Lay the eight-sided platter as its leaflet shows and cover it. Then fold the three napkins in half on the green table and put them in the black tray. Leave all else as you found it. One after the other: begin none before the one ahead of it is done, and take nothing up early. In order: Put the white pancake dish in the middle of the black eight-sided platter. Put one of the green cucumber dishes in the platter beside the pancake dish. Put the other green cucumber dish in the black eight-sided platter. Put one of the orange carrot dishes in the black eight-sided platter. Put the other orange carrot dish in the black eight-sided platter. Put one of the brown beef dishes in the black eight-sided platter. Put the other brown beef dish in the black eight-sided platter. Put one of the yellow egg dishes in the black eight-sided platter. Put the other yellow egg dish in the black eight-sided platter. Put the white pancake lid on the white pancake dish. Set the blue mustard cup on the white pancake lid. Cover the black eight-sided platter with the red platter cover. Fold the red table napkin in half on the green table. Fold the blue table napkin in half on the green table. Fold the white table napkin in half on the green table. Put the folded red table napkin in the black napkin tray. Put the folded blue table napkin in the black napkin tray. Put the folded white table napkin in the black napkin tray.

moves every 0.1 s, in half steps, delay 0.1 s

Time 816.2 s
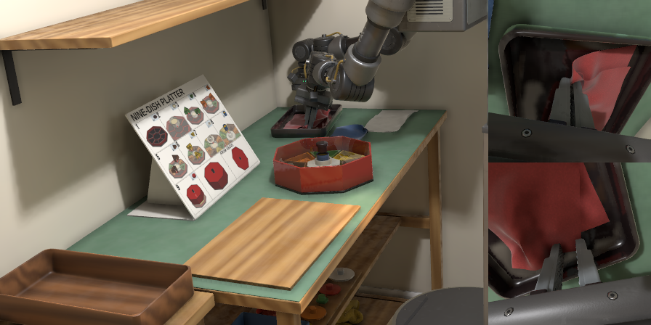C518 R536667890500600499412500548017e602602851 L531665838476596517411471536002e559612753

hold
R500506500500500500495
R500504500
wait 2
R500504500501500499494
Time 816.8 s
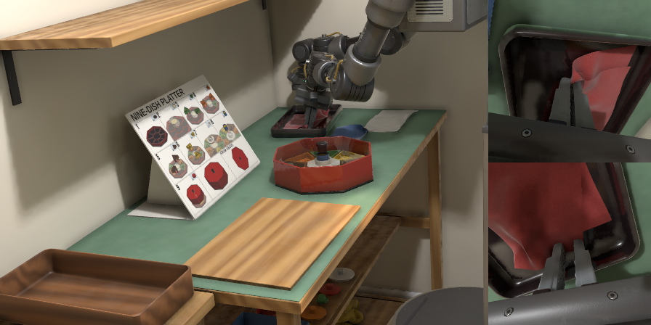C518 R536667890500600499412500548013e602602851 L531665838476596517411471536002e559612753

R500504500501500501494
R499504501501500501495
hold
hold
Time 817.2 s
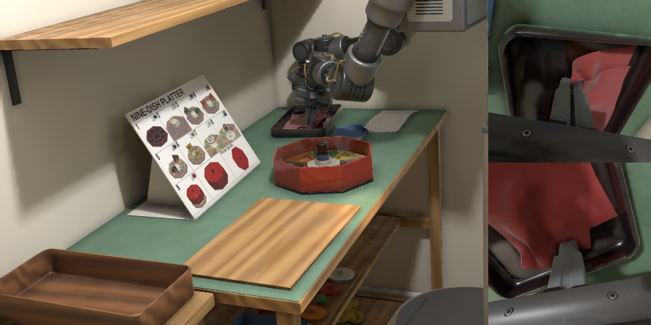C518 R536667890500600500412500548000e602602851 L531665838476596517411471536002e559612753

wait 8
R497504500
R493502501
R490502501
R490502501
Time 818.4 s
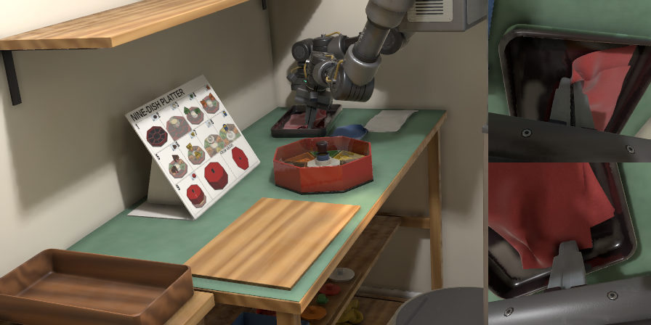C518 R535667891500600500412500548000e601601851 L531665838476596517411471536002e559612753

R493502501
R493504501
R493502501
R492502500
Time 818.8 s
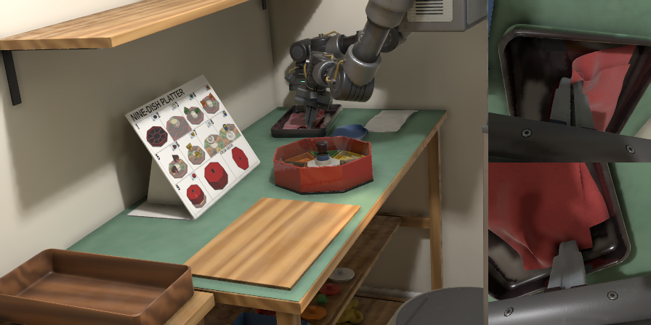C518 R534667891500600500412500548000e600599852 L531665838476596517411471536002e559612753

R490502501
R493502501
hold
hold
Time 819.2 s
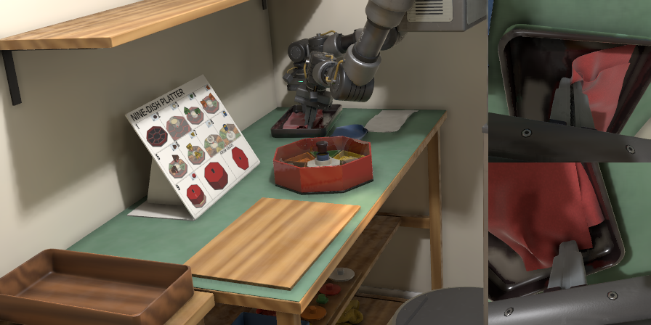C518 R532667891500600500412500548000e598598852 L531665838476596517411471536002e559612753

hold
R499500499
R497496500500498500500
R497490500500496500500
R499484501500494500510
R500478500500494500508
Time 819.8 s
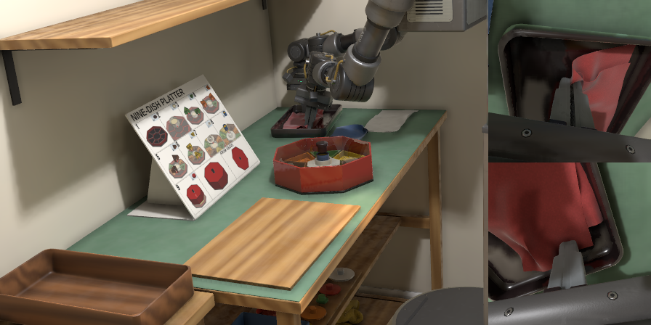C518 R532666891500600500412500547000e598598852 L531665838476596517411471536002e559612753

R503474500500494500515
R503472500500492500500
R506472500499490499519
R507476499499492499500
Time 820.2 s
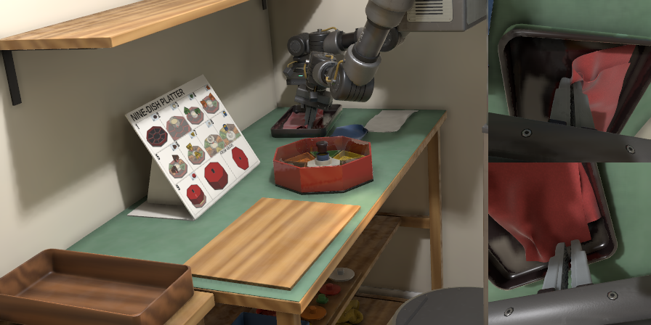C518 R532661891500600500410500543010e599599852 L531665838476596517411471536002e559612753

R509482497500492497511
R510490496501494499500
R509494497500494500510
R510500496499494499500
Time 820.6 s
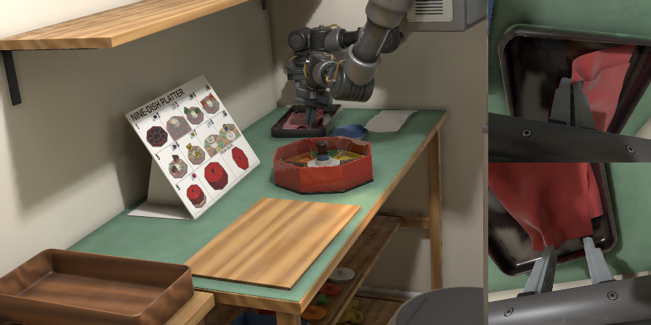C518 R534657890501600500407501538035e601600852 L531665838476596517411471536002e559612753

R509500497499496499506
R507506499499496499500
R504510499
R503516497
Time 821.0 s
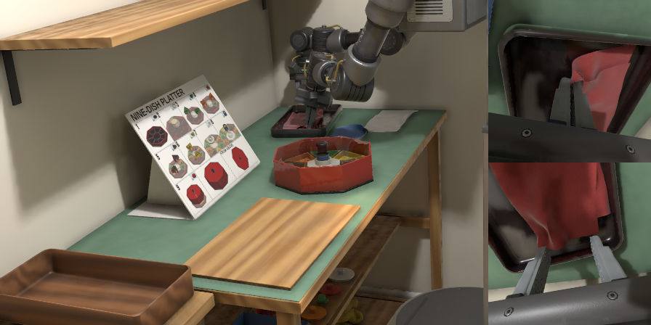C518 R536658890501600499406502534051e602602851 L531665838476596517411471536002e559612753

R501520499
R501524499
R500524500
R500522500
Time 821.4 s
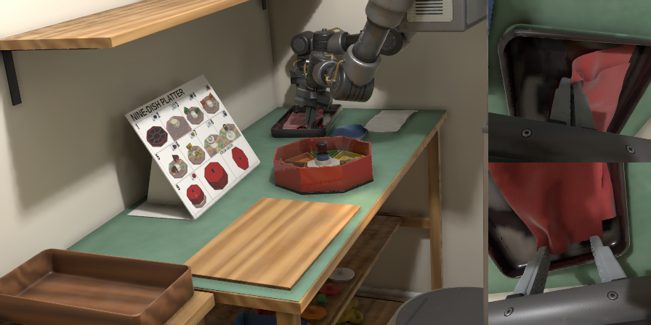C518 R536661890502600499406502534051e602602851 L531665838476596517411471536002e559612753

R500518500
R500514500
R500508500
hold
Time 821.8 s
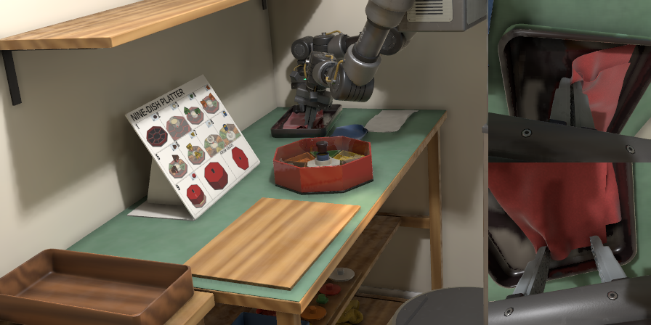C518 R536665889502600499406502534051e602602851 L531665838476596517411471536002e559612753

R500502500
hold
hold
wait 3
R500504500
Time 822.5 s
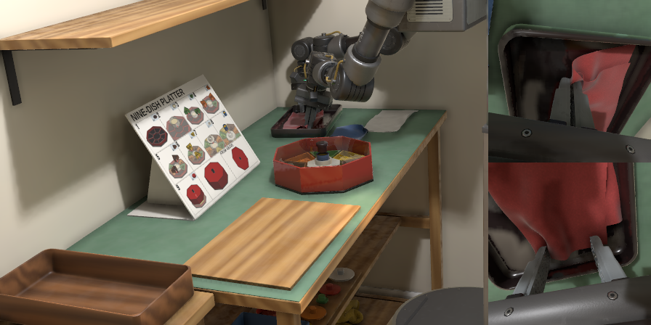C518 R536666890502600499406502534051e602602851 L531665838476596517411471536002e559612753

R500506500
R500506500
R500506500
R500508500
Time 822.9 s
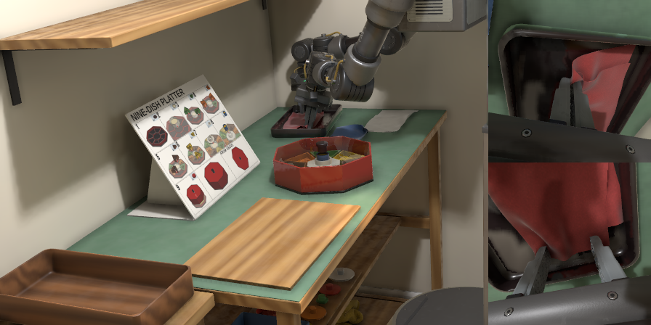C518 R536667890502600499406502534051e602601851 L531665838476596517411471536002e559612753

hold
hold
R501506499501500499506
R504506499
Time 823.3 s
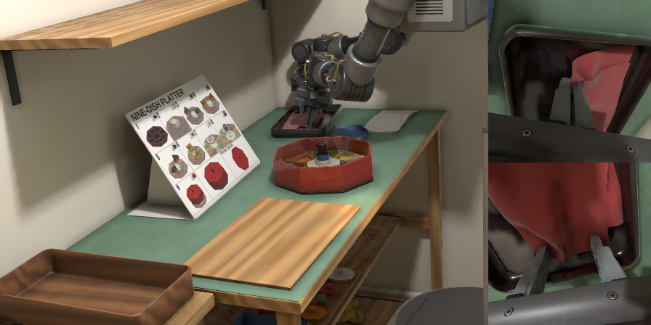C518 R536667890501600499406501534051e602601851 L531665838476595517411471536002e559612753

R507506499499500499512
R509506497
R507508496499500499505
R509508495
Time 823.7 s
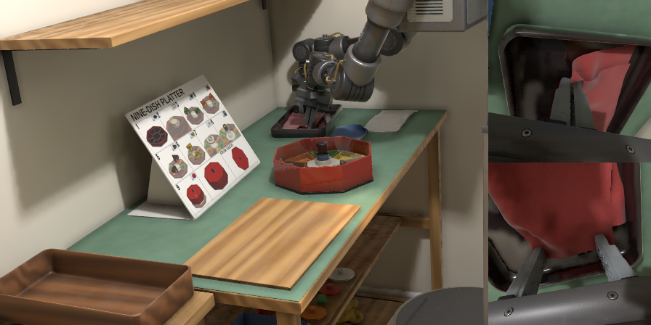C518 R537667889501600499406501534068e603602851 L531665838476596517411471536002e559612753

R510508496500500497506
R510506496
R509508497500500497506
R510508496
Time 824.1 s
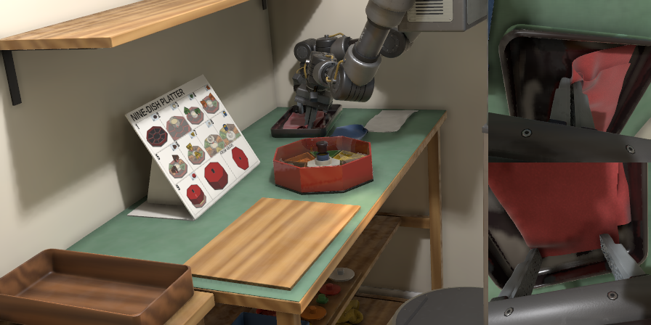C518 R538667889501600500406501534080e604604850 L531665838476595517411471536002e559612753

R509508497499500499497
hold
hold
R503506497
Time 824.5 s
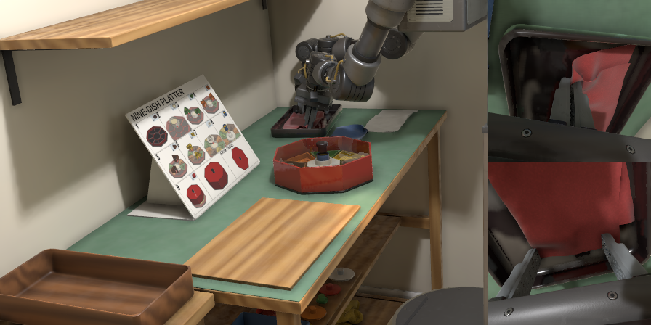C518 R539667888500600500406501534078e605605850 L531665838476596517411471536002e559612753

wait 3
R504506499500500497503
hold
hold
R501506499499500499497
hold
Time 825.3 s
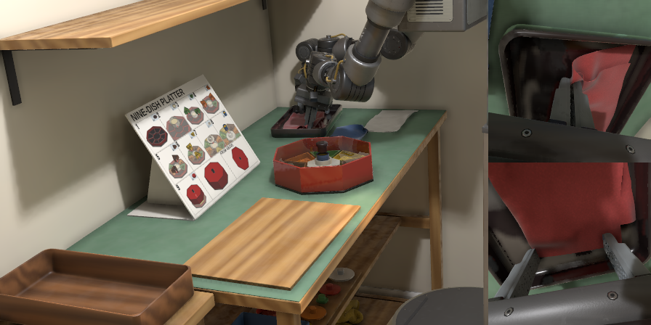C518 R539667888501600500406501534081e606605849 L531665838476596517411471536002e559612753

hold
hold
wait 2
L500500500500500500510
R501506499500500497503 L500500500500500500507
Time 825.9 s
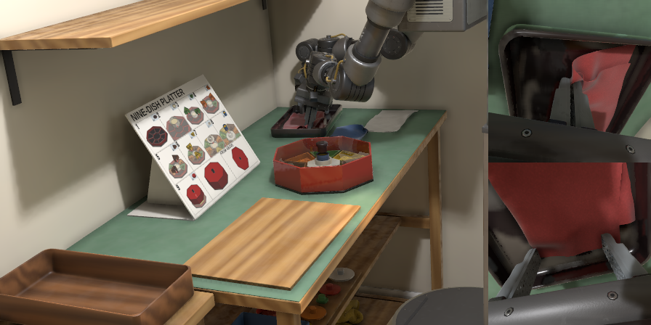C518 R539667888501600500406501534078e606605849 L531665838476596517411471536002e559612753

L500500500500500500514
hold
R501506499497500497497 L499498501500500500512
hold
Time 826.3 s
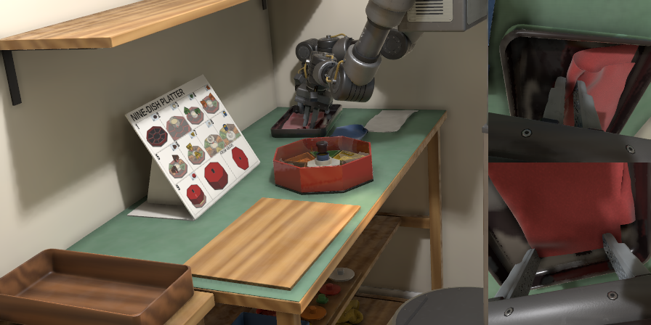C518 R539667888501600500406501534081e605605849 L531665838476595518411471536012e559612752

L500498500500500500515
L503498500
R504508499500500497503 L507498499
L510498499
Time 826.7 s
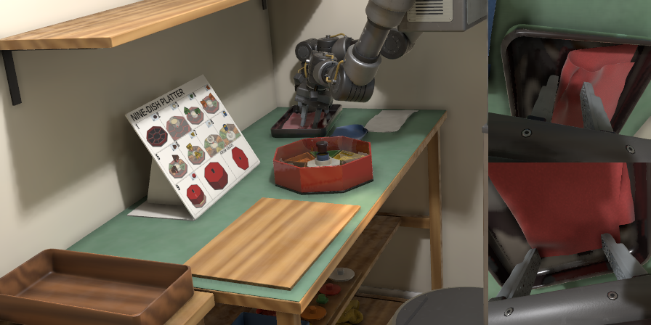C518 R539667888501600499406501534078e605605850 L531665838476595517411471536029e559612752

L513498496
L514500495
L514500495
L513496496
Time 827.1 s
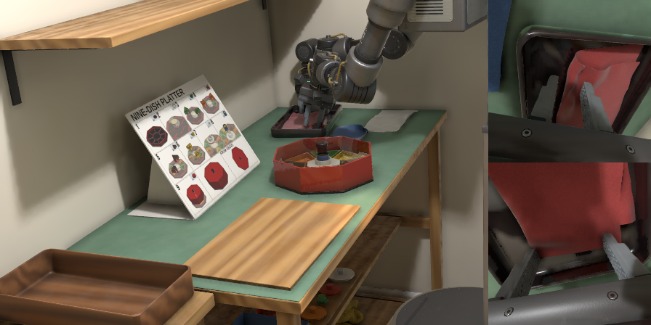C518 R539667888501600500406501534080e605605850 L534664837476595518411471536029e560613751

L513490496
L511484497
L509478497500498500500
L507472499
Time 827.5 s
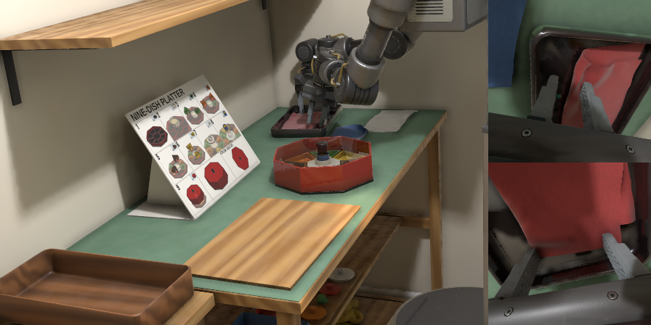C518 R539667888501600500406501534080e605605850 L536662836476595518411471535029e561614750

L506468500500496500500
L504468502
L503472500
L501480499500498500500
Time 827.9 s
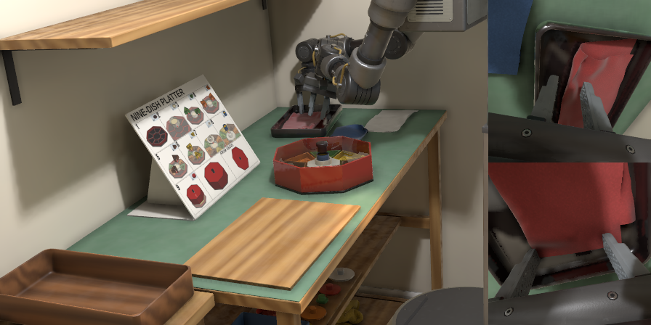C518 R539667888501600500406501534080e605605850 L538655836475595517410471534029e562614751

L500488500
hold
hold
hold
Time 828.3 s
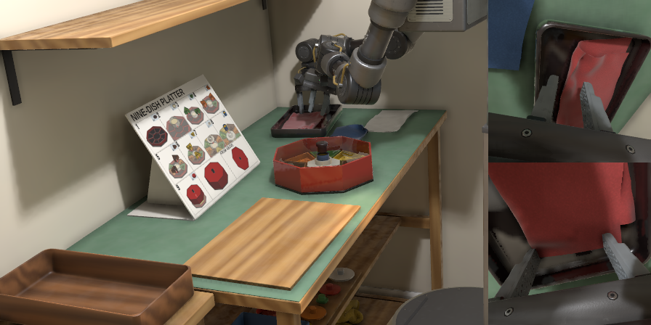C518 R539667888501600500406501534080e605605850 L538653835475595517410471533029e563614751

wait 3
L500502503
hold
L499500501
hold
hold
R501504499
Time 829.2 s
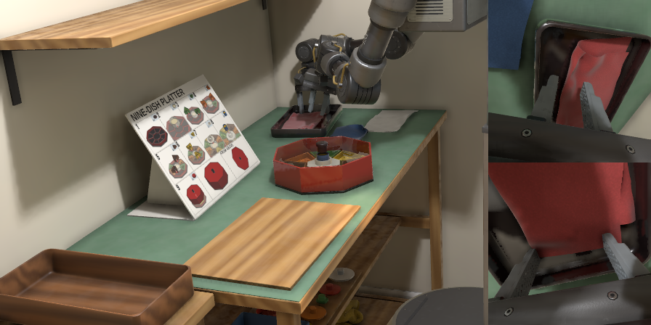C518 R539667888501600500406501534080e605605850 L538653836475595517410471533029e563614751

R501500499
R501492499
R501482499500500500497
R503472497
R504468496501498501488
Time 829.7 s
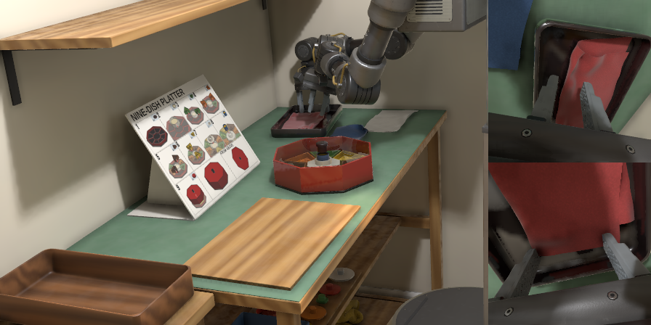C518 R539666888501600499406502534080e606605849 L538653836475595517410471533029e563614751

R506466495503498506500
R507468493504496510486
R510468490504496513500
R512466489505494514489
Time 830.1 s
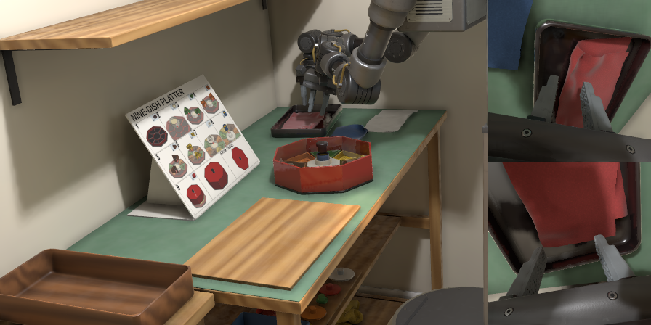C518 R540659887497600501405497532055e609608848 L538653836475595517410471533029e563614751

R513470488505496514500
R512474489504496513496 L500500500
R507482493503498509500
R503488494501498504500
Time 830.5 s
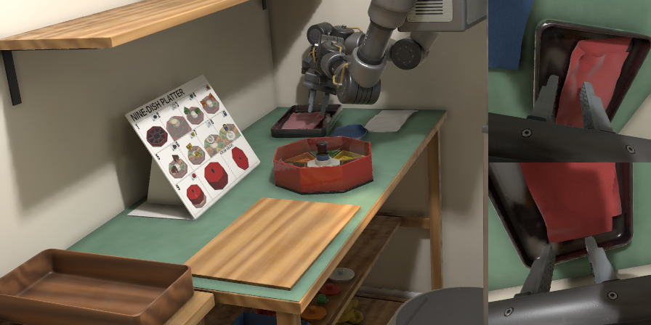C518 R543653885488599504405488529040e615613843 L538653836475595517410471533029e563614751

hold
R501498499
hold
hold
hold
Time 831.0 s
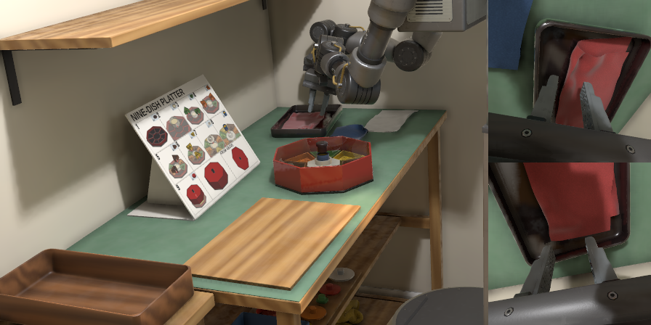C518 R543651884485599505405485528040e616614843 L538653836475595517410471533029e563614751

R500496500 L500496500
R500484500e500484497 L500484500e499484501
R500466500e500466497 L500466500e499466501
R499452499e499454499 L500452500e500454500
R500444500e499454501 L501444499e501454501
